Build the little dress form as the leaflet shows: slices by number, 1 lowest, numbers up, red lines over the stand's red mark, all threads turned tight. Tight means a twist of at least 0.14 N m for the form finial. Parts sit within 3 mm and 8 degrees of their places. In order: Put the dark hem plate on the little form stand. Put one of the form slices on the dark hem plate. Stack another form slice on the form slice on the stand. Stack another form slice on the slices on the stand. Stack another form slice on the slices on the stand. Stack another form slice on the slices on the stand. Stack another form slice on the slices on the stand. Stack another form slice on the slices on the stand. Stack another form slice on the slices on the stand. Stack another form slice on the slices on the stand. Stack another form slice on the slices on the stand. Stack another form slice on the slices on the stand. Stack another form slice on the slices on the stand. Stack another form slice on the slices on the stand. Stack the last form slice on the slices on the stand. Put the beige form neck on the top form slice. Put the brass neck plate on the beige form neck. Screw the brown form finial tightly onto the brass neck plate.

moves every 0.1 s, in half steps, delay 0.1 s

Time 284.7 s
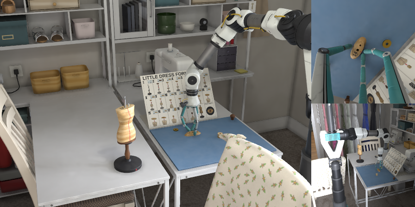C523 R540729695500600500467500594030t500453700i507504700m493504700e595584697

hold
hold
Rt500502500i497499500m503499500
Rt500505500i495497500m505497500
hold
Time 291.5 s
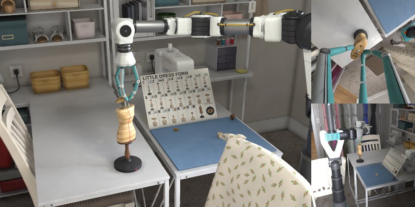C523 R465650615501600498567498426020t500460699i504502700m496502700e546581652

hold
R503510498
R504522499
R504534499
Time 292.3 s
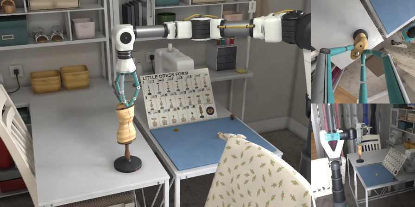C523 R465657615501600498567498426020t500460699i504502700m496502700e546584652

hold
hold
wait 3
Rt500504500i493496497m507496497
Rt500489503i514509505m486509505
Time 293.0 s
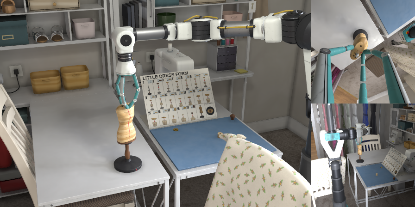C523 R465659615501600498567498426020t500460699i504502700m496502700e546585652

Rt500468504i545527507m455526507
R504498499t500451500i560535504m440535504
Ri558534494m442534494
Rt500480497i536521492m464521492
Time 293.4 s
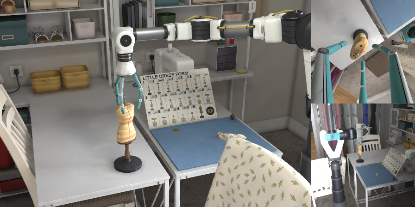C523 R465659615501600498567498426111t500424703i547527708m453527708e546585652

hold
hold
hold
R505478497t500505500i496497500m504497500
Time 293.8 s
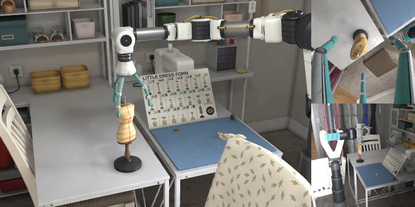C523 R465659615501600498567498426175t500404700i583548700m417548700e546585652

R507456496501500502500t500511500i491494500m509494500
R507428496502502503500t500510500i491494500m510494500
R511408498504502502500t500510499i491495499m509495499
R525406510t500510499i491495499m510495499
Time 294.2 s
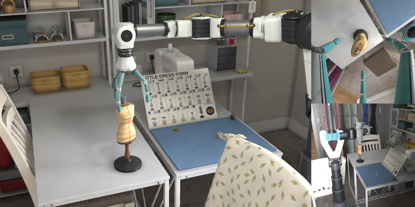C523 R465653614500600499566499425155t500416700i573542700m428541700e547583653

R549414523503504501500t500511500i490495500m510495500
R584440545500506500500t500512500i489494500m511494500
R615464566500506500500t500512500i489494500m511493500
R639492582500506500500t500511500i490494500m511494500
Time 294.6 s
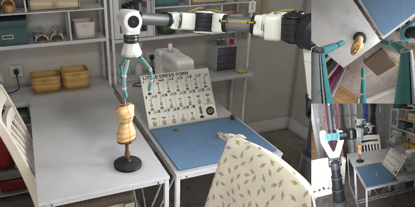C523 R473640619499600500565501424123t500432700i559534699m442534699e550578660

R649514587499506498500t500512500i489494500m511494500
R651538586499506498500t500512500i489494500m511494500
R647558583501506497500t500512500i489494500m511494500
R641578578501508497500t500512499i490494498m510494495
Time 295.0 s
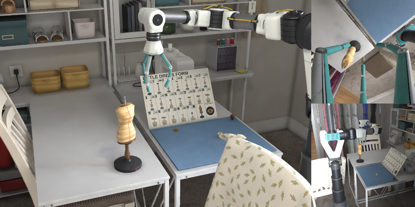C523 R495643633498600500562501422090t500448700i545526699m456526699e567579680

R633594573t500512488i490494488m510494484
R626604569498506497500t500512478i490494479m510494474
R623612568499506498500t500512472i490494473m510494476
R620614567499508498500t500511482i491495482m508495486
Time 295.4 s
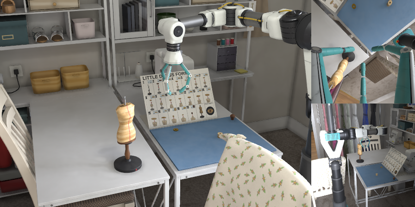C523 R516659645499600500559501420054t500466681i529517681m472516676e587577694

R620616567t500501500i499499500m501499499
R619614566499506498500t500506495i493496494m507496495e586470530
R618614569499506498500t500505495i495497495m504498497e580474524
R618614569500508500500t500511492i489494491m510494494
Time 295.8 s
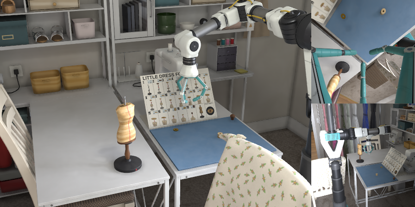C523 R535678656500600500556500417034t500476668i520512668m480511666e603572701

R620614567t500499501i502501501m498501502
R619616566500506500500
R619616566500506500500t500495503
R617616567500508500500i502501501
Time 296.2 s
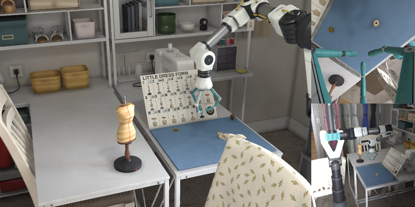C523 R553697667500600500553500416034t500476667i520512667m480511667e613568703

R615616566
R605614558500506500500
R588612550500506500500
R561594532
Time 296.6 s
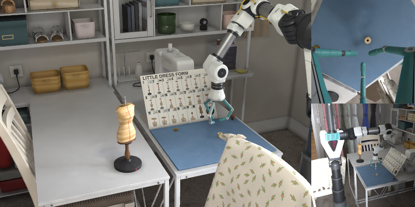C523 R571716677500600500550500414035t500475668i521512667m480512667e613568703

R536572519
R516542506
R509520499
hold
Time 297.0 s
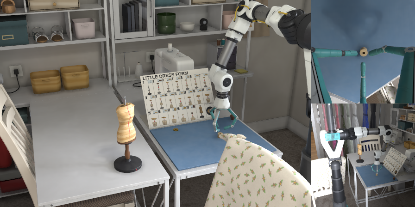C523 R576727681500600500549500413035t500475668i521512667m480512667e608572702

hold
R502498496
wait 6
R504510495500502500500
R506524494
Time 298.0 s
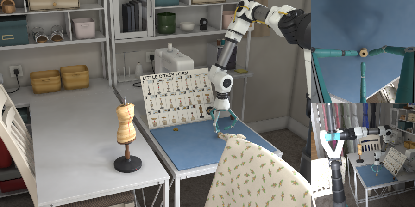C523 R577728681500600500549500413035t500475668i521512667m480512667e607573702

R506538494
R504542495
R502536496
R502526496
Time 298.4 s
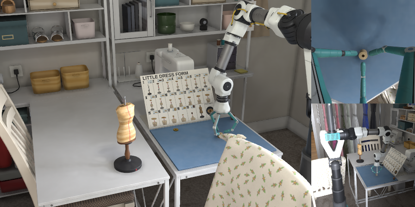C523 R577733681500600500548500412035t500475668i521512667m480512667e603577701

R502514496
hold
hold
R504498495
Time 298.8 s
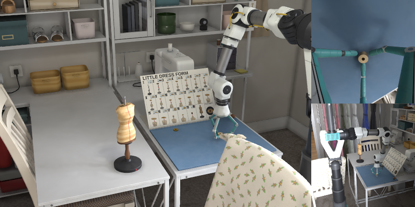C523 R577737681500600500548500412035t500475668i521512667m480512667e600579700

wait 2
Rt500505500i496498500m504498500
hold
Rt500505500i496498500m504498500
Rt500505500i496498500m504497500
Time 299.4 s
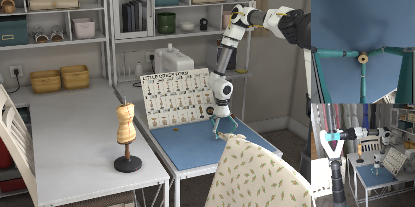C523 R577737681500600500548500412028t500480668i518510667m483510667e600579700

Rt500505500i496498500m504497500
Rt500501500i500499500m501500500
Rt500502498i497498498m503499498
hold
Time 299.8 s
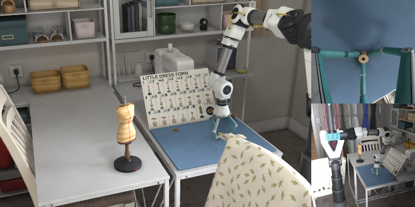C523 R577737681500600500548500412023t500483668i516509668m485509668e600579700

Rt500504498i495497498m504498498
hold
Rt500503499
Ri496498498
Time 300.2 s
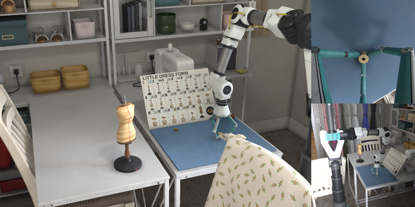C523 R577737681500600500548500412022t500484667i516509667m485509667e600579700

hold
hold
R503480493
R500458493
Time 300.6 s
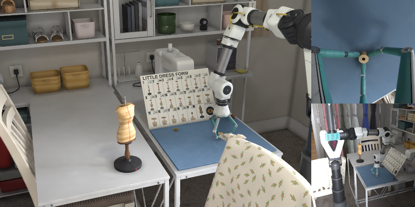C523 R577737681500600500548500412022t500483667i516509668m485509667e600579700

R489426486e550460518
R473402477
R441388460
R415386446
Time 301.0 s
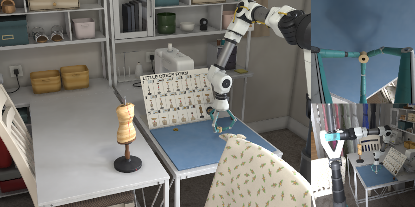C523 R574726679500600500548500412022t500483667i516509668m485509667e607574702

R395388434
R386390431
R384388432
R383388430
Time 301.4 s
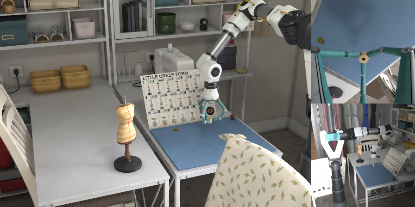C523 R558708670500600500548500412022t500484667i516509668m485509667e610570703

R383388430
R383390430
R383390430
R383390430
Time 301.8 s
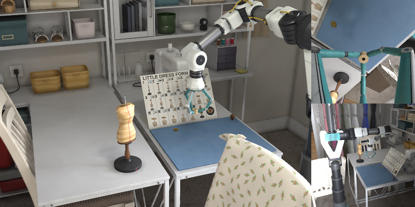C523 R541693660500600500548500412022t500484667i516509668m485509667e605573701

R383388430
R383388430
R383388430e408520457
R383390430e402512449
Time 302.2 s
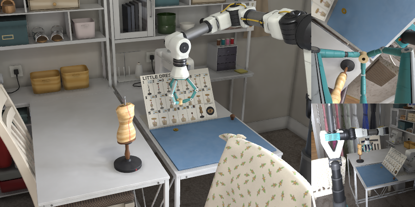C523 R519673648500600500548500412022t500484667i516509668m485509667e593577697

R379396428e394508436
R375404426e389506424
R371418422e386502412
R366430418
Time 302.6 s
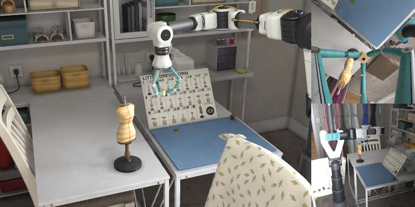C523 R499657637501600499548499412022t500484667i516509668m485509667e576579687

R360446417
R359462415
R364478419
R376490423
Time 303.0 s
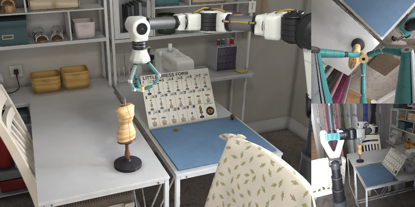C523 R479650626501600500548499412022t500484667i516509668m485509667e557579669

R404496441
R431498456
R463498476
hold
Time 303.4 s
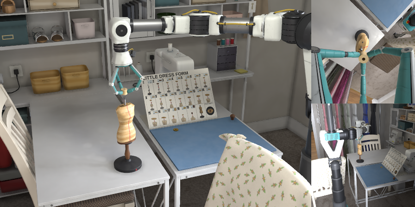C523 R460649615501600500548499412022t500484667i516509668m485509667e544579649

hold
hold
hold
hold
hold
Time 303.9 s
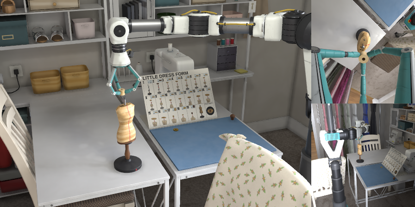C523 R459649614500600500548500412022t500484667i516509668m485509667e543578646

hold
R504496502
Rt500502499i495497497
hold
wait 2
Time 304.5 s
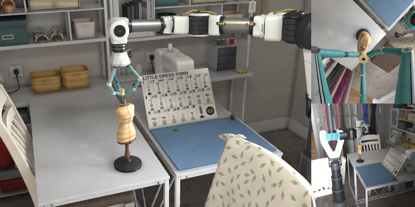C523 R459649614500600500548500412022t500483667i515509667m485509667e543578646

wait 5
R512500511
R519506521
R521514525500498500500
R515520516
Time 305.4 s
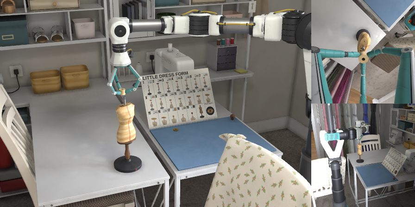C523 R460650616500600500548500412022t500483667i515509667m485509667e544579648

R509520506
R506518501
R504516499
R504516499
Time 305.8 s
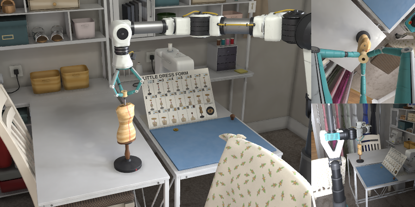C523 R461653618500600500549500413022t500483667i515509667m485509667e545580650

R503516498
R503516498
hold
hold
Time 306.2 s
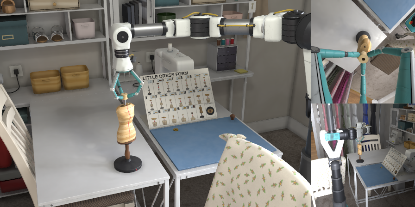C523 R461656618500600500549500413022t500483667i515509667m485509667e545582650

Rt500502500i497498498m504499499
hold
R505498497
hold
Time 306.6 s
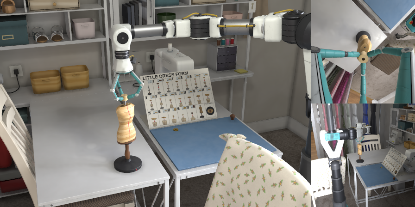C523 R461657618500600500549500413022t500483668i516509667m486509668e545582650

R503504498
R504516499
R503526498
R503530498
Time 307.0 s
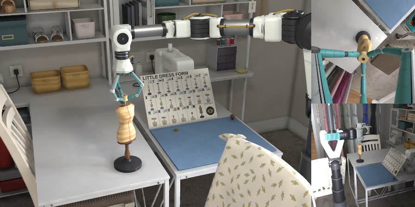C523 R461658618500600500549500413022t500483668i516509667m486509668e545583650

R503524498
R504514499501502502500
hold
hold
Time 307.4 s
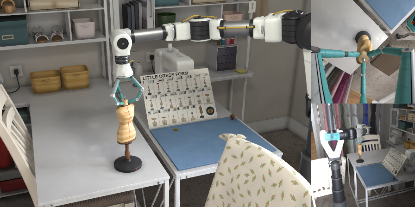C523 R461663618500600500549500413022t500483668i516509667m486509668e545584650

hold
Rt500502499i497499499m502499499
R503496498t500501500i499500500m501500500
Rt500499500i501500500m499500500
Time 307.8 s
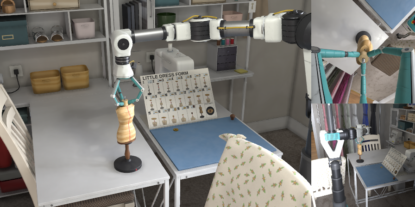C523 R461663618500600500548500412022t500483668i516509667m486509668e545585650

Rt500498500i501500500m499501500
Rt500498500i502501500m498501500
Rt500497500m498501500
Rt500494500i505503500m495503500
Rt500494500m495503500
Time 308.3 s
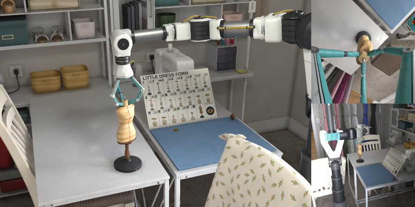C523 R461663618500600500548500412027t500480668i518510667m483510668e545585650

Ri502502500
Rt500499499
R504488499
R504470499500498500500
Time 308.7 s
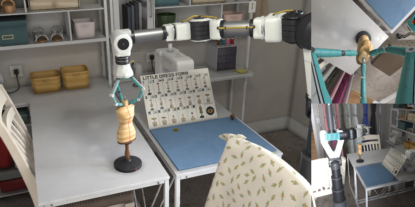C523 R461663618500600500548500412038t500474668i522513668m478513668e545585650

R506444501
R510422505500494500500
R524418525500492500500
R543432555500488500500
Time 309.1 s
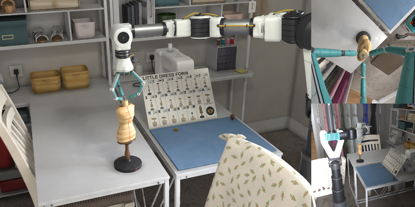C523 R461656618500600500549500413038t500475667i522513668m478513668e546582651

R565456589500486500500
R585478616500484500500
R597504630499482498500
R600528635499482498500
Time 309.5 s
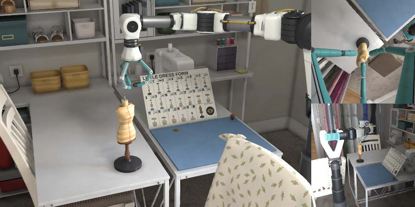C523 R469648630499600500555501417038t500475667i522513668m478513668e553579664

R597556630499482498500
R591580622499482498500
R585602612500482500500
R579616604500482500500
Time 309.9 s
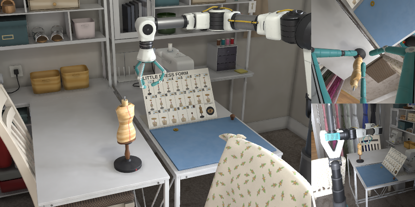C523 R486658654500600500565500424038t500475667i522513668m478513668e569580682

R573626598500482500500
R570630593500482500500
R568632594500482500500
R570634593500482500500
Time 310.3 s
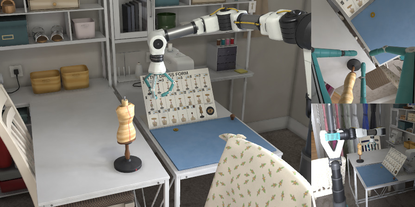C523 R496675668500600500571500430038t500475667i522513668m478513668e581582690

R570634593500484500500
R570634593500484500500
R567634592501484502500
R566634591501482502500
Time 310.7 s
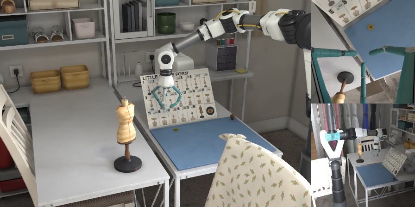C523 R508700685501600500578499438038t500475667i522513668m478513668e586584693

R563632586501482502500e492540488
R555628574501484502500
R541612557501486502500
R527590535501490502500
